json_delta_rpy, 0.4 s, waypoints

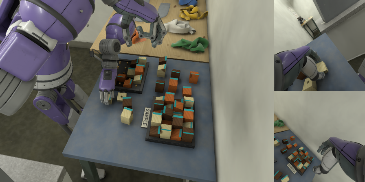R 335 -300 410, 1 0 -100, 100 0 1, 51, tips 15 14 124, 24 80 126, 6 80 125, -10 40 66. L 195 -145 31, 0 0 -100, 13 99 0, 32, tips 15 -24 124, 23 -71 125, 6 -71 125, -10 -40 63. Base. Camera 298 -804 730, 3 70 -71, 100 -5 -1

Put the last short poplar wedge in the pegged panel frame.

{"right": {"position": {"x": -0.1, "y": 0.2, "z": 0.3}, "index": {"index_x": 0.0, "index_y": 0.4, "index_z": 0.0}, "ring": {"ring_x": -0.1, "ring_y": 0.0, "ring_z": -0.7}}, "left": {"position": {"x": 17.6, "y": 81.7, "z": 56.5}, "rotation": {"roll": 0.1, "pitch": -0.2, "yaw": -2.3}, "grip": 0.18, "thumb": {"thumb_x": 2.0, "thumb_y": -25.3, "thumb_z": -7.3}, "index": {"index_x": -1.2, "index_y": 13.1, "index_z": -3.0}, "middle": {"middle_x": -0.3, "middle_y": 13.2, "middle_z": -4.1}, "ring": {"ring_x": 0.0, "ring_y": -0.5, "ring_z": -5.0}}, "base": {"forward": -0.2, "left": -0.1, "turn_left": 0.0}}
